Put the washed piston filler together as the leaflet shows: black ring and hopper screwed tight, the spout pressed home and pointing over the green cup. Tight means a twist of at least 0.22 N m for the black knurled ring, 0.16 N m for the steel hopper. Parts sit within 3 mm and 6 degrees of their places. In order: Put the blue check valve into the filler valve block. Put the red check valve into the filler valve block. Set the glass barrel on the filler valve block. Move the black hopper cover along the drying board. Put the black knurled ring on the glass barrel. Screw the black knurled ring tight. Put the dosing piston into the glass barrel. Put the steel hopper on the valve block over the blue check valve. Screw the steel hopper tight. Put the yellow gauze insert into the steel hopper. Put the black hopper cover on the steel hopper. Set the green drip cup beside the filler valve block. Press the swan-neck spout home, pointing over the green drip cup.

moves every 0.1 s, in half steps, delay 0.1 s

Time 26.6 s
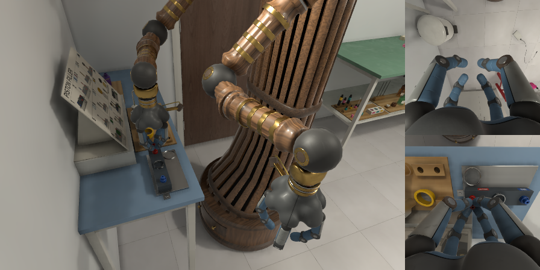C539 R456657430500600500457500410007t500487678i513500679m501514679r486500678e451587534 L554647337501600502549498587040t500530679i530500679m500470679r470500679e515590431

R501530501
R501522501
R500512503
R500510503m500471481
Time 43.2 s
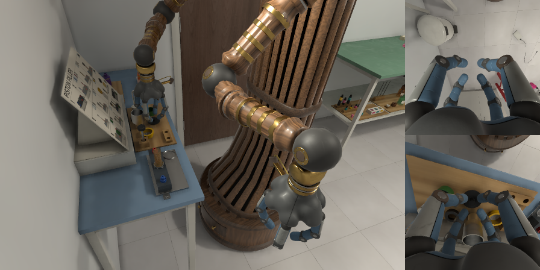C539 R445665489501600500481500402038t500471678i529500679m500529679r471500678e454579592 L554646337501600502549498587040t500530679i530500679m500470679r470500679e515590431

R501512501
hold
hold
Rt500502501i496500500m500497500r502500501
Rt500504501i494500500m500495500r504500501
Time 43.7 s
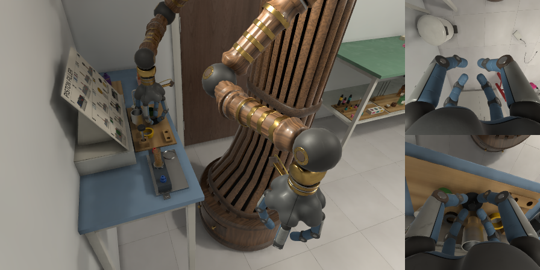C539 R445668490500600500481500402038t500471678i529500679m500529679r471500678e455580592 L554646337501600502549498587040t500530679i530500679m500470679r470500679e515590431

Rt500504500
Rt500506500i494500500m500494500r506500500
Rt500506500i494500500m500494500r506500500
Rt500505500i494500500m500494500r506500500
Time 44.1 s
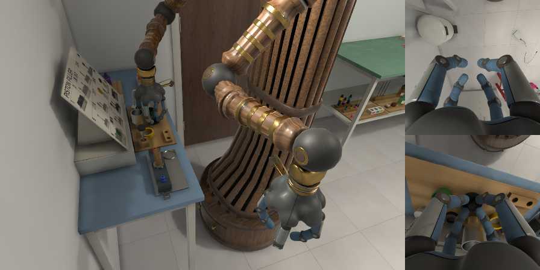C539 R445668490500600500481500402029t500476679i523500679m500524679r475500679e455580592 L554646337501600502549498587040t500530679i530500679m500470679r470500679e515590431

Rt500506499i493500499m500494499r507500499
Rt500506499i493500499m500494499r507500499
Rt500505500i494500499m500494500r506500499
Rt500500499i498500499m500499499r502500499
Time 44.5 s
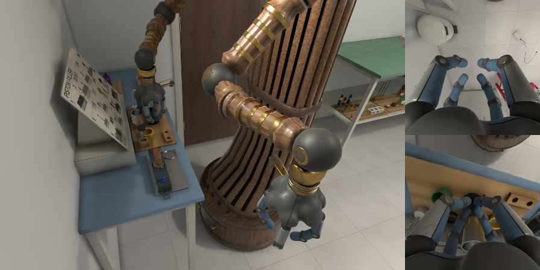C539 R445668490500600500481500402015t500483679i516500680m500517679r482500680e455580592 L554646337501600502549498587040t500530679i530500679m500470679r470500679e515590431

Rt500507496i487500493m500488493r512500493
Rt500514490i477500485m500478485r523500485
R503500500t500519488i471500480m500472481r529500481
Rm500474483r527500482
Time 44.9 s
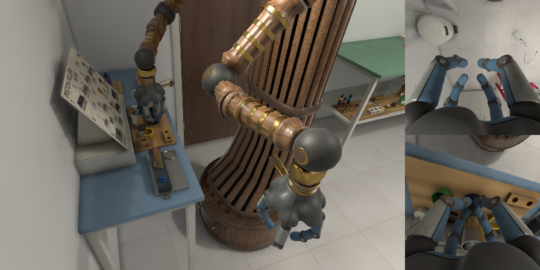C539 R445668490500600500481500402011t500484678i514500679m500515678r484500678e455580592 L554646337501600502549498587040t500530679i530500679m500470679r470500679e515590431

Rm500474483
Ri473500482
hold
R503496500
R504484499
R510472493
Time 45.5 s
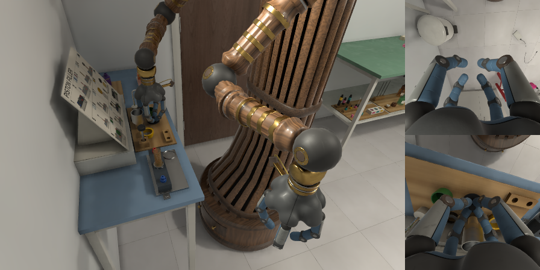C539 R445668490500600500481500402011t500485677i514500678m500515678r484500678e455580592 L554646337501600502549498587040t500530679i530500679m500470679r470500679e515590431

R524476485
R539488477
R546498470
R544502471
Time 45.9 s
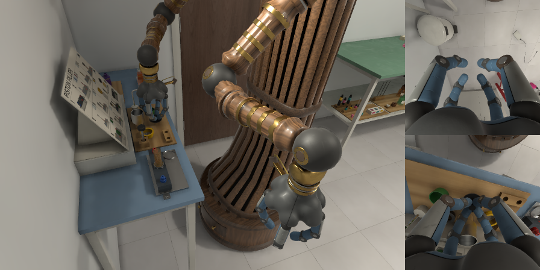C539 R450664486500600500481500402011t500485677i514500678m500515678r484500678e454581590 L554646337501600502549498587040t500530679i530500679m500470679r470500679e515590431

R534510478
R526518483
R513520493
R504516499
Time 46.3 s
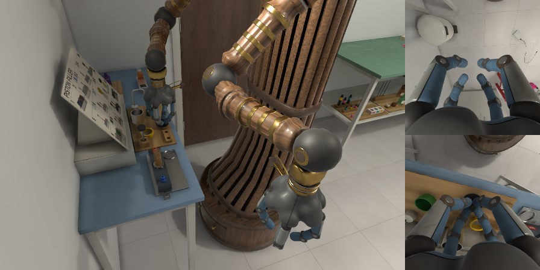C539 R457665481500600500481500402011t500485677i514500678m500515678r484500678e456585584 L554646337501600502549498587040t500530679i530500679m500470679r470500679e515590431

R503508500
hold
hold
R501496501t500513493i479500487m500480488r520499488
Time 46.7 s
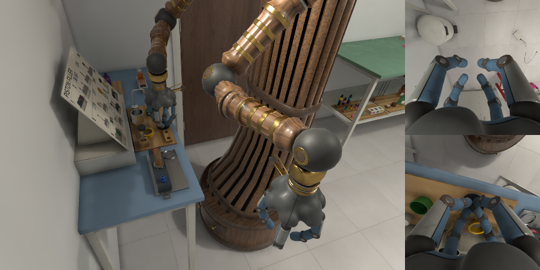C539 R458668480500600500481500402011t500485677i514500678m500515678r484500678e456586584 L554646337501600502549498587040t500530679i530500679m500470679r470500679e515590431

R501494501t500504497i493500496m500493496r507500496
Rt500499500i501500500m500501500r499500500
Rt500499500i501500500m500501500r499500500
Rt500499500i501500500m500502500r499500500
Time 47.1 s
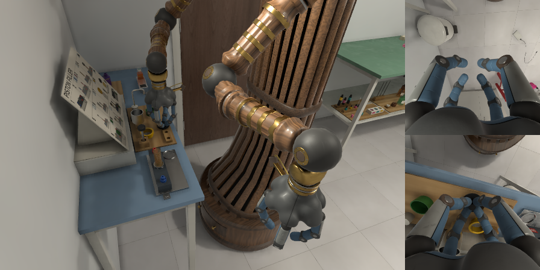C539 R458668481500600500481500402014t500483678i516500679m500517678r483500678e456585584 L554646337501600502549498587040t500530679i530500679m500470679r470500679e515590431

R503494500t500498499i502500499m500502499r498500499
R503478500t500497499i503500499m500503499r497500499
R501458501500498500500
R497436503500484503500t500499500
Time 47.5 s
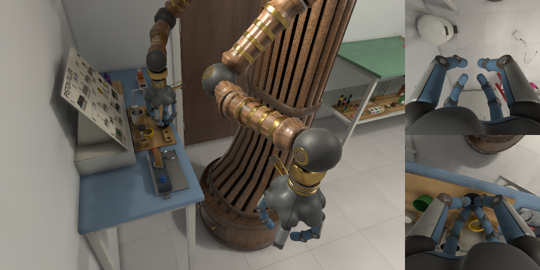C539 R458665481500600500481500402019t500480677i518500678m500519677r480500678e456585584 L554646337501600502549498587040t500530679i530500679m500470679r470500679e515590431

R489420505500466506500t500499501i504500501m500502501r498500501
R476424512500442508500t500498501m500502501
R459438518500422511500t500498501
R440460525501412513500m500502501
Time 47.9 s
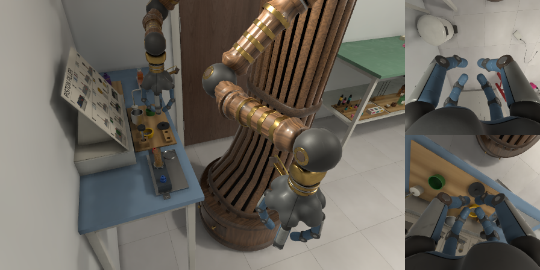C539 R455651482496600499507499400022t500479678i521500678m500521678r478500678e447575586 L554646337501600502549498587040t500530679i530500679m500470679r470500679e515590431

R423480533504410513500t500499501
R412488538505412514500
R410490540507416513500
R422496534505436511500
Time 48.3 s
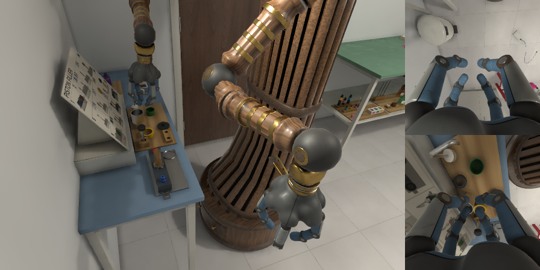C539 R436645490486599496574507433026t500477679i522500679m500522679r478500678e433551592 L554646337501600502549498587040t500530679i530500679m500470679r470500679e515590431

R440504525504458507500r499500501
R466512516503478503500
R483514508
R496510504
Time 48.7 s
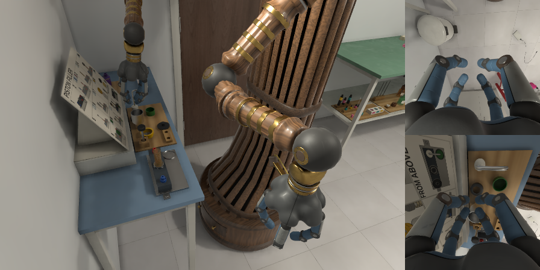C539 R424646495484599494589512457026t500477679i522500679m500523679r477500679e429538595 L554646337501600502549498587040t500530679i530500679m500470679r470500679e515590431

R501502501
hold
hold
hold
R503512500t500505500i495500500m500495500r506500500
